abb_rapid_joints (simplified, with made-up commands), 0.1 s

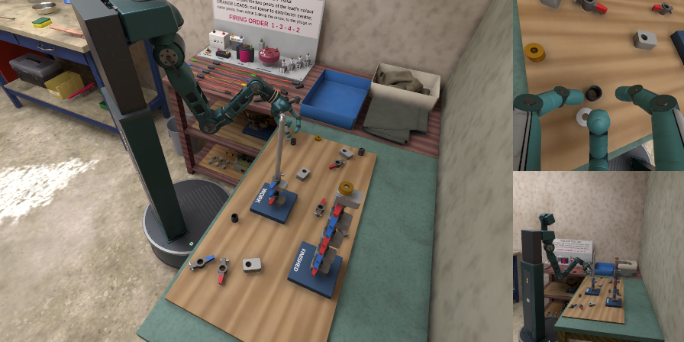R joints 27 12 124 -16 -79 141, 422 -307 56, -4 -68 -73, -99 14 -7, 41, tips 0 -30 146, 30 17 152, 19 -11 99. Torso joints 546. Base. Camera -241 -1007 842, 39 56 -73, 83 -56 2
MoveAbsJ [26.5,12.5,123.8,-16.3,-79.0,141.1], v10, fine, tool0;
g_MoveTo 40.7;
Set_thumb [0.0,-30.3,146.2];
Set_index [29.7,17.1,152.4];
Set_middle [18.5,-10.7,98.8];
Set_torso [546.0];
Set_base [0.0,0.0,0.0];

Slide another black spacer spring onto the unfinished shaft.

MoveAbsJ [28.0,11.7,119.8,-15.3,-74.0,141.4], v200, fine, tool0;
g_MoveTo 40.0;
Set_thumb [0.0,-29.3,144.4];
Set_index [29.8,17.2,152.3];
Set_middle [18.6,-10.3,98.8];
